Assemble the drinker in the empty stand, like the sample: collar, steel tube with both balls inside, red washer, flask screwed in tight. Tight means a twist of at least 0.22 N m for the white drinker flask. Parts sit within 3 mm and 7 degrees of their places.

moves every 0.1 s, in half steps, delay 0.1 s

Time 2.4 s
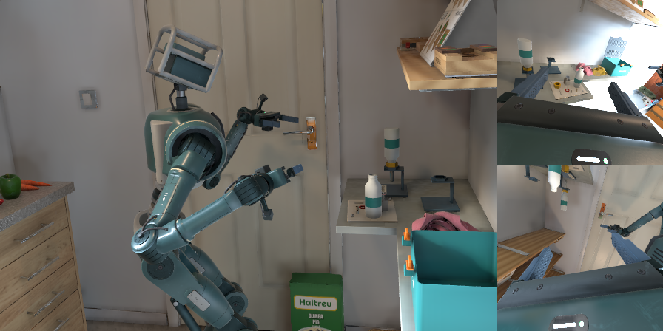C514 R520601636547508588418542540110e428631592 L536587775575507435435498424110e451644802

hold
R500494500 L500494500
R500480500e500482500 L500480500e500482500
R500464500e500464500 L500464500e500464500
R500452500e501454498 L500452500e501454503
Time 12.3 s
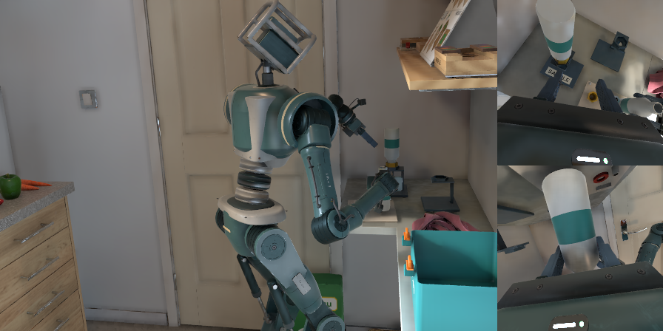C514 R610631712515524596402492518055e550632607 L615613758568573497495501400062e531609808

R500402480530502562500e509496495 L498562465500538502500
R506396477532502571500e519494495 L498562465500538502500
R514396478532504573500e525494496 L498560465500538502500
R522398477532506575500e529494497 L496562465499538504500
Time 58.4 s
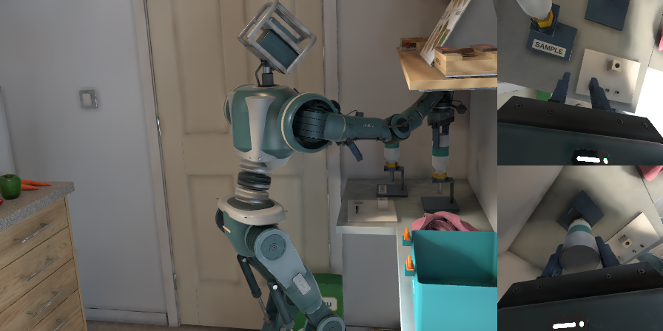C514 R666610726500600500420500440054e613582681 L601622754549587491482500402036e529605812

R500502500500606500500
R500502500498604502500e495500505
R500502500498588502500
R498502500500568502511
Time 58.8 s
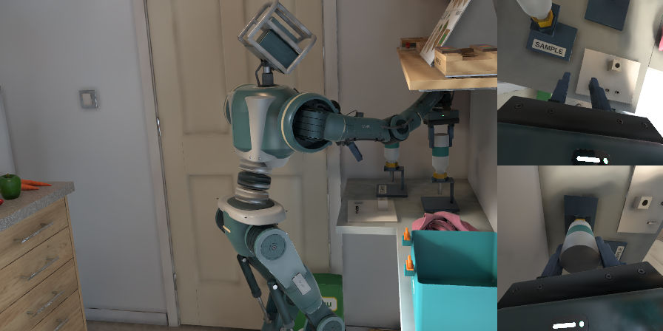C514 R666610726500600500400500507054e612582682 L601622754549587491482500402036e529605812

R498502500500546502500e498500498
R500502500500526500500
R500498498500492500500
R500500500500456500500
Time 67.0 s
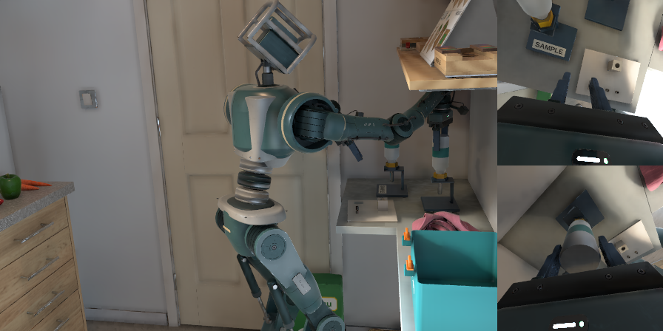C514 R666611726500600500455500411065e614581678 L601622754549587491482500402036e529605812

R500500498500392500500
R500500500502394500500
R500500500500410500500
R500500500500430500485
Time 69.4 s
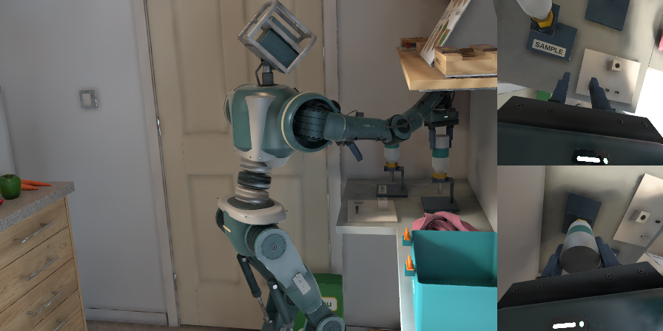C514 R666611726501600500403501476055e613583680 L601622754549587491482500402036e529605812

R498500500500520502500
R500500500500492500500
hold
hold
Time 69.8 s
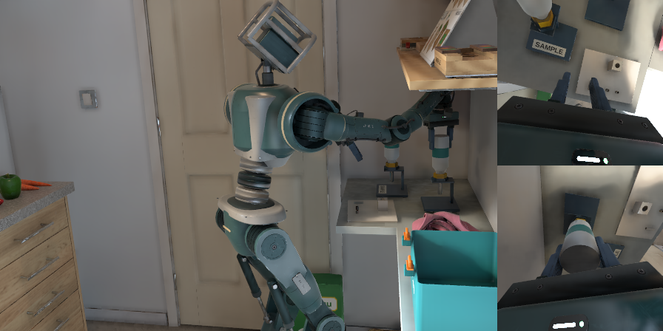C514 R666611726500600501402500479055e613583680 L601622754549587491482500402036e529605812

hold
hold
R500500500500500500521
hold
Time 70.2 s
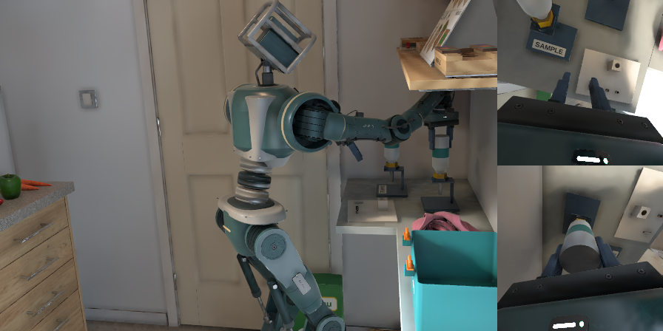C514 R666611726500600501402500478059e613583681 L601622754549587491482500402036e529605812

hold
hold
hold
hold
R504492489500500498500
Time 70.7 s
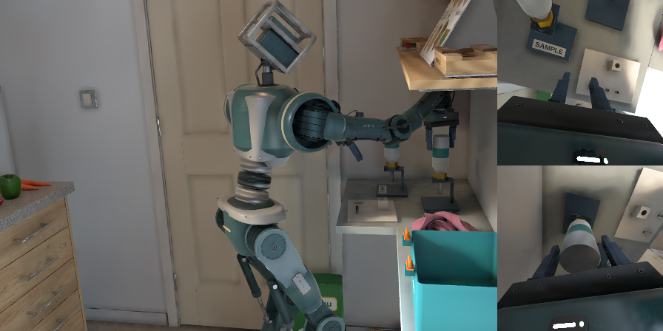C514 R666611726500600501402500478076e613583681 L601622754549587491482500402036e529605812

R510478467e515496462
R513472449503500492504e526502433
R516474444508500487500e522516421
R517484448514500480500e512536421
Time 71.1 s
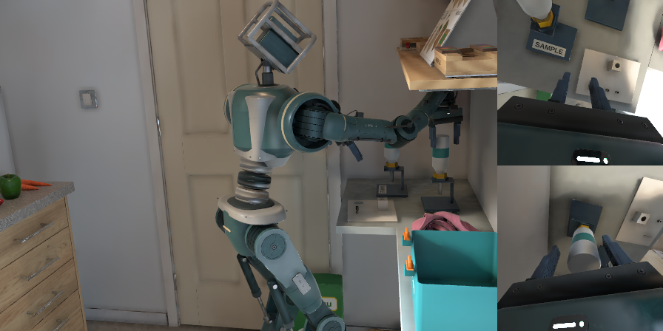C514 R668606718506600504403506478080e616584669 L601622754549587491482500402036e529605812

R521490451517500474500e506540418
R520494453519500473500e500542417
R518492452519500471500e494542418
R518492454519500471500e489540425
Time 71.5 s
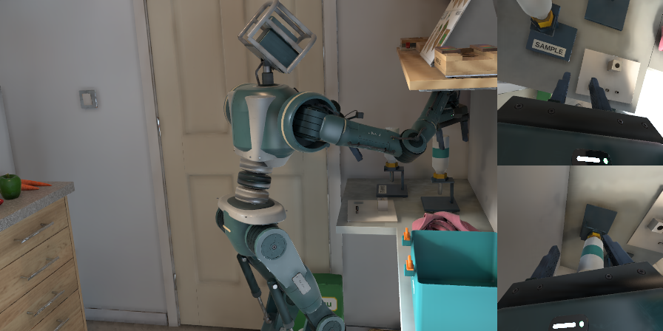C514 R672604708525595516406528481080e617593652 L601622754549587491482500402036e529605812

R518492456517500473500
R515492462514500476500
R510494475511500484500
R507496485506500491500
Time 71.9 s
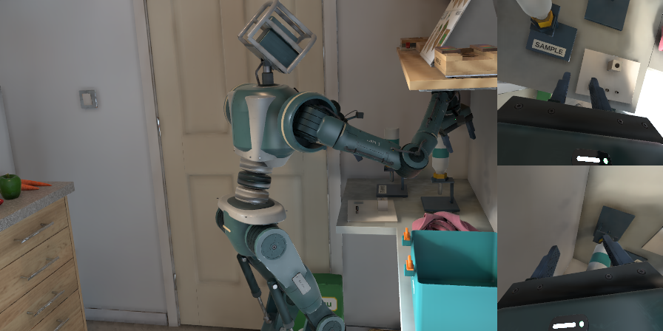C514 R675603700541587526412546484080e614599640 L601622754549587491482500402036e529605812

hold
hold
R500500502500500500500
hold
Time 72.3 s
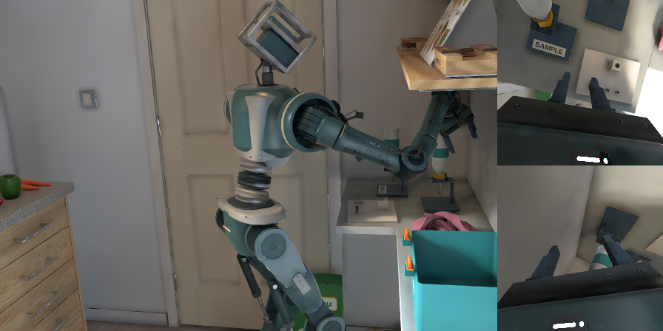C514 R676602699542586527413547485080e613600639 L601622754549587491482500402036e529605812

R500500500
hold
hold
hold
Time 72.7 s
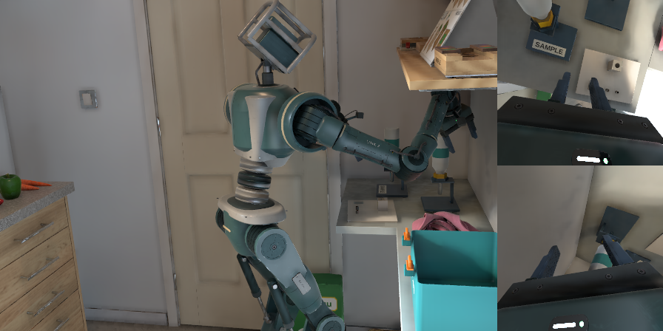C514 R676602699542586527413547485080e613600639 L601622754549587491482500402036e529605812

hold
hold
hold
hold
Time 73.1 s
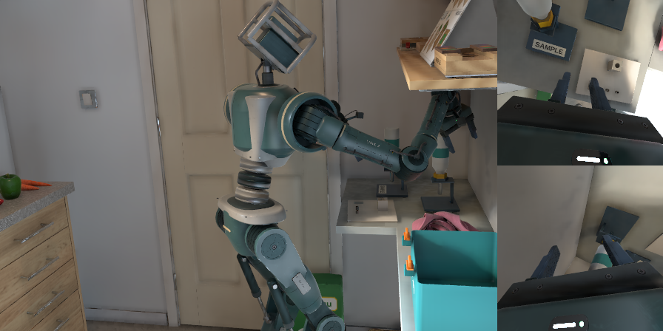C514 R676602699542586527413547485080e613600639 L601622754549587491482500402036e529605812

done
